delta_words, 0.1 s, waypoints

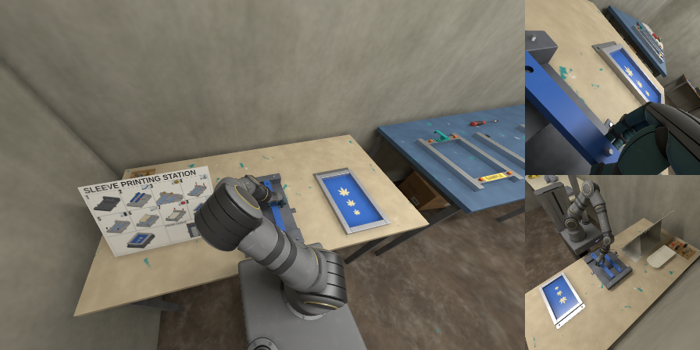R 54 675 387, 0 100 -3, 98 0 22, 25, tips 12 20 104, 17 57 105, 3 57 105. Base. Camera 735, 0 77 64, 100 0 0

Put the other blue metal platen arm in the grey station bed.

R left 1 near 1 tipaway 0 close 15t503522493i500486496m500493497 B500500500
